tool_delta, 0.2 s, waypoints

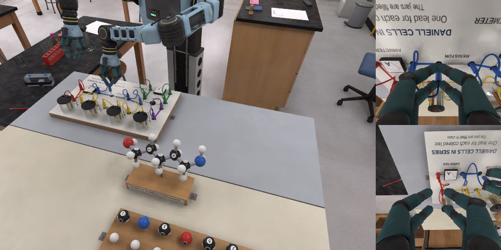R -513 538 990, -9 95 -30, 95 -1 -30, 19, tips 19 -18 131, 19 18 131, -19 18 131, -19 -18 131. L -354 642 931, -9 95 -30, 96 0 -29, 0, tips 19 5 130, 19 -5 130, -19 -8 131, -19 9 130. Base. Camera 1585, 1 70 71, 100 -2 0

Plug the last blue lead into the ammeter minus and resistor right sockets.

R500500500500500500501t500500500i500500500m500500500r500500500 L503500510t500491495i500516491m500519490r500482491 B500500500
